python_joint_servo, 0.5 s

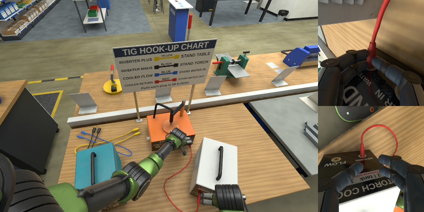R joints -11 -33 139 -22 -105 -79, 269 -185 205, 13 32 -94, 5 94 33, 26, tips 0 -22 145, 12 21 146, -12 21 146. L joints -28 25 51 -5 -66 -33, 620 -101 69, 44 -58 -69, -23 67 -71, 4, tips 0 10 142, 12 -12 145, -12 -10 146. Torso joints 834. Base. Camera 110 14 978, 66 11 -74, 17 -99 0
right.servo_j([-0.191, -0.579, 2.426, -0.392, -1.830, -1.380])
right.gripper.move(0.026)
right.move_thumb(0.000, -0.022, 0.145)
right.move_index(0.012, 0.021, 0.146)
right.move_middle(-0.012, 0.021, 0.146)
left.servo_j([-0.483, 0.440, 0.886, -0.080, -1.158, -0.575])
left.gripper.move(0.004)
left.move_thumb(0.000, 0.010, 0.142)
left.move_index(0.012, -0.012, 0.145)
left.move_middle(-0.012, -0.010, 0.146)
torso.move(0.834)
base.move(0.000, 0.000, 0.000)

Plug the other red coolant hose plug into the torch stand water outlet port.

right.servo_j([-0.192, -0.580, 2.428, -0.392, -1.830, -1.378])
left.servo_j([-0.485, 0.443, 0.878, -0.080, -1.152, -0.573])
left.gripper.move(0.031)
left.move_thumb(0.000, 0.028, 0.146)
left.move_index(0.012, -0.021, 0.147)
left.move_middle(-0.012, -0.022, 0.147)
